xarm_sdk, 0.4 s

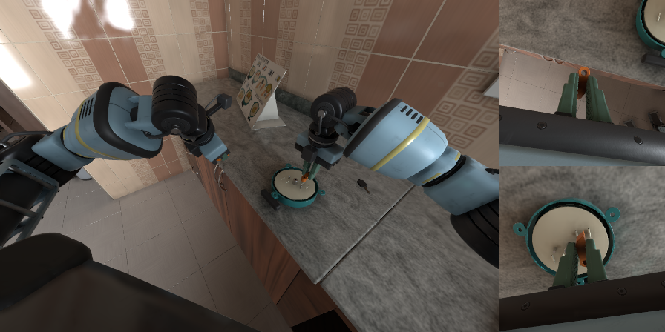R 579 -42 88, 3 1 -100, -58 -81 -2, 12. L 514 208 153, 52 -5 -85, -55 -79 -29, 12. Base. Head 17 43. Camera 189 25 446, 70 22 -68, 30 -95 0
right.set_servo_cartesian([578.8, -41.7, 87.9, -178.6, -1.3, -35.6])
right.set_gripper_position(94)
left.set_servo_cartesian([514.4, 207.8, 153.3, -161.4, -25.9, -43.2])
left.set_gripper_position(92)
base.move(0.0, 0.0, 0.0)
head.move(17.3, 42.9)

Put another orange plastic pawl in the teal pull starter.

right.set_servo_cartesian([579.1, -40.4, 71.6, -180.3, 0.3, -39.2])
right.set_gripper_position(0)
left.set_servo_cartesian([514.1, 207.8, 153.8, -161.5, -26.0, -43.1])
left.set_gripper_position(0)
base.move(-0.1, -0.1, 0.0)
head.move(17.4, 43.0)
